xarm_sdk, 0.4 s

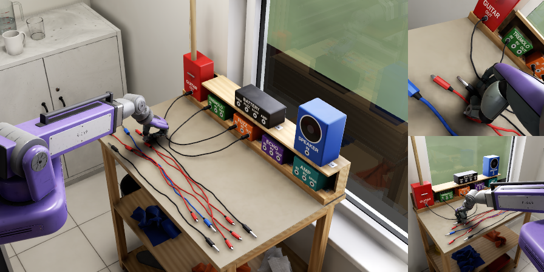R 488 377 843, -11 -1 -99, 91 40 -11, 7, tips 17 29 104, 18 66 105, 6 36 86, -9 32 78, -18 33 70. Base. Camera 227 -1182 2053, 22 76 -61, 96 -28 0
arm.set_servo_cartesian([487.7, 377.1, 843.0, -173.7, -2.1, 113.8])
arm.set_gripper_position(62)
arm.move_thumb(17.2, 29.2, 104.2)
arm.move_index(17.8, 65.7, 104.9)
arm.move_middle(6.2, 36.2, 86.5)
arm.move_ring(-8.6, 31.5, 78.5)
arm.move_little(-18.3, 32.5, 70.4)
base.move(0.0, 0.0, 0.0)

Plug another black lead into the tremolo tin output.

arm.set_servo_cartesian([487.4, 376.8, 834.4, -173.8, -2.1, 113.8])
arm.set_gripper_position(34)
arm.move_thumb(17.2, 33.2, 104.2)
arm.move_index(17.8, 62.7, 105.0)
arm.move_middle(6.0, 36.2, 86.0)
arm.move_ring(-8.5, 31.2, 77.8)
arm.move_little(-17.8, 32.7, 70.5)
